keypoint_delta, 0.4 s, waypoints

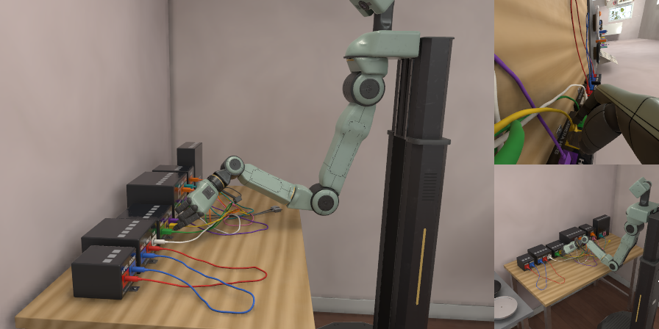R -215 474 1308, -75 66 6, -7 0 -100, 6, tips 19 38 148, 21 72 150, 8 54 75, -14 52 68. Base. Camera 525, 0 20 98, 100 -1 0

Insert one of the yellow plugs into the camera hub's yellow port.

R496500500499500494500500506t501510497i501490498m500500500r500500500 B500500500
